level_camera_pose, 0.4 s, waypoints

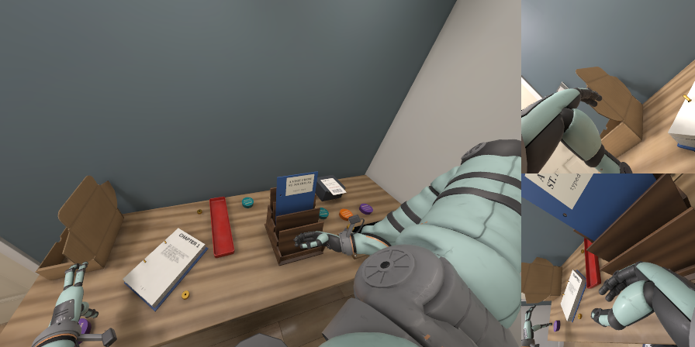R 144 479 284, -95 0 -31, -24 66 71, 21, tips 13 23 104, 20 56 105, 5 56 105. L -425 544 178, -33 77 55, 39 64 -66, 81, tips 13 25 95, 18 -104 95, 3 -104 96. Base. Camera 644, 3 61 79, 100 -5 0
R536620321405500469476566571021t500500500i500500500m500500500 L394636294467577555539564434081t500500500i500500500m500500500 B500500500

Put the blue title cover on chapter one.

R565612342406506465469537588021m500501500 Li500500501
